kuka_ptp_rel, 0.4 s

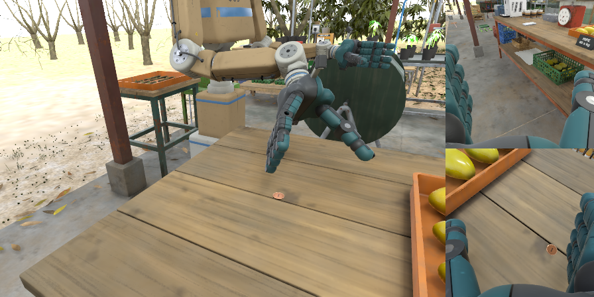R joints 13 27 83 158 66 -31, 594 -589 100, 48 -68 -56, -79 -61 7, 156, tips 0 -96 181, 43 93 184, 14 93 184, -14 93 184, -43 93 184. L joints -1 22 94 96 -26 14, 617 259 180, 90 -44 -7, -44 -90 -1, 156, tips 0 97 180, 43 -93 183, 14 -93 183, -14 -93 183, -43 -93 183. Torso joints 649. Camera 691 -1119 344, -48 77 -42, 86 51 -4

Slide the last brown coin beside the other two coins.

R: PTP_REL {A1 2.47, A2 -1.53, A3 -8.68, A4 -2.85, A5 -5.73, A6 2.77}
